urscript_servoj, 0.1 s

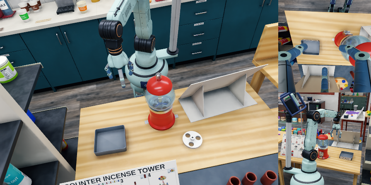R joints 28 -3 96 5 77 -91, 357 -176 340, 0 -1 -100, 47 88 -1, 92, tips 0 -59 146, 45 26 147, -45 26 147. Torso joints 143. Base. Camera 1082 -134 939, -71 3 -70, 16 98 -12
servoj([0.4953, -0.0518, 1.6762, 0.0890, 1.3371, -1.5870])
rq_move(89)
set_thumb([0.000, -0.059, 0.146])
set_index([0.045, 0.026, 0.147])
set_middle([-0.045, 0.026, 0.147])
set_torso([0.143])
set_base([0.000, 0.000, 0.0000])

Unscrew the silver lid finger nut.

servoj([0.4268, -0.0695, 1.6254, 0.0802, 1.4086, -1.3555])
rq_move(124)
set_thumb([0.000, -0.050, 0.146])
set_index([0.035, 0.020, 0.147])
set_middle([-0.035, 0.020, 0.147])
